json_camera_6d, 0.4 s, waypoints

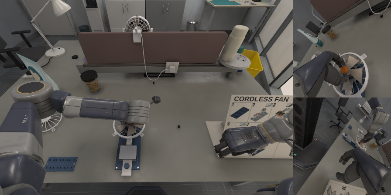R 302 208 469, 0 67 75, -100 0 0, 34, tips 15 22 125, 24 71 125, 6 71 125, -10 40 66, -21 39 60. L -84 111 604, 0 67 74, 62 58 -52, 31, tips 15 -24 124, 24 -70 126, 6 -69 126, -10 -40 66, -21 -39 60. Base. Head 0 48. Camera 622, 0 -67 -74
{"right": {"position": [0.302, 0.208, 0.469], "rotation": [0.003, 0.746, -0.666, -1.000, 0.002, -0.003], "gripper": 0.034, "thumb": [0.015, 0.022, 0.125], "index": [0.024, 0.071, 0.125], "middle": [0.006, 0.071, 0.125], "ring": [-0.010, 0.040, 0.066], "little": [-0.021, 0.039, 0.060]}, "left": {"position": [-0.084, 0.111, 0.604], "rotation": [0.781, -0.464, 0.417, 0.624, 0.581, -0.522], "gripper": 0.031, "thumb": [0.015, -0.024, 0.124], "index": [0.024, -0.070, 0.126], "middle": [0.006, -0.069, 0.126], "ring": [-0.010, -0.040, 0.066], "little": [-0.021, -0.039, 0.060]}, "base": [0.000, 0.000, 0.000], "head": [-0.001, 0.836]}

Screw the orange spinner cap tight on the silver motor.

{"right": {"position": [0.302, 0.208, 0.469], "rotation": [0.003, 0.745, -0.667, -1.000, 0.002, -0.003], "gripper": 0.034, "thumb": [0.015, 0.023, 0.124], "index": [0.024, 0.071, 0.125], "middle": [0.005, 0.070, 0.126], "ring": [-0.010, 0.040, 0.066], "little": [-0.021, 0.039, 0.059]}, "left": {"position": [-0.084, 0.111, 0.605], "rotation": [0.783, -0.462, 0.416, 0.622, 0.582, -0.525], "gripper": 0.016, "thumb": [0.015, -0.030, 0.124], "index": [0.024, -0.062, 0.126], "middle": [0.006, -0.062, 0.126], "ring": [-0.010, -0.040, 0.066], "little": [-0.022, -0.039, 0.060]}, "base": [0.000, 0.000, 0.000], "head": [-0.003, 0.836]}
